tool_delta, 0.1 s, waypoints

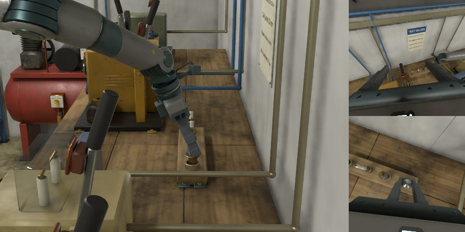R 46 527 1183, 36 93 7, 18 1 -98, 32. L -198 45 1569, 82 50 -27, -27 -8 -96, 128. Camera 612, 0 35 94, 100 1 0

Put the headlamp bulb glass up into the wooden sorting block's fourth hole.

R494499512500500499494 L500500500500500500500
